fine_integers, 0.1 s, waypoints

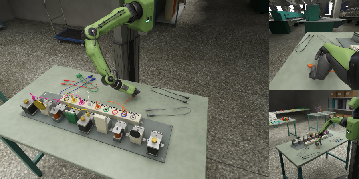R 321 -419 31, -5 57 -82, 99 15 4, 14, tips 17 27 106, 17 67 108, 6 44 74, -10 41 65. Base. Camera 871 -1071 796, -48 58 -66, 77 64 -1
32141,-41875,3110,-17129,-20111,-5877,1351,1717,2679,10640,1732,6692,10809,637,4368,7423,-979,4053,6549,0,0,0

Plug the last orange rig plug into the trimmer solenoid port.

32183,-41310,1412,-18000,-20073,-5664,1365,1718,2660,10641,1731,6696,10804,636,4370,7434,-983,4079,6522,2,0,-3
